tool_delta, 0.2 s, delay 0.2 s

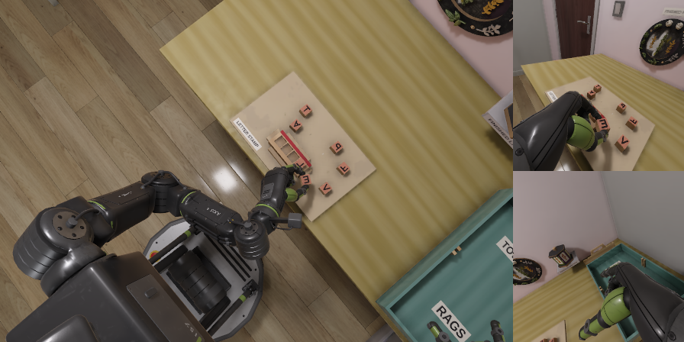R 361 673 -181, -7 56 83, 99 15 -2, 72, tips 15 -12 123, 16 105 124, 7 43 75, -10 40 66, -21 39 60. L 113 902 100, 69 71 16, 22 0 -98, 9, tips 15 -31 124, 15 -64 125, 7 -44 67, -10 -40 59, -21 -40 54. Base. Camera 988, 0 99 14, 100 0 0

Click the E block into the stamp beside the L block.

R500500500500500500499t500500500i500500500m500500501r500500501l500500500 L505479492476500524491t501481494i503518494m500500496r500499498l500500498 B500500500
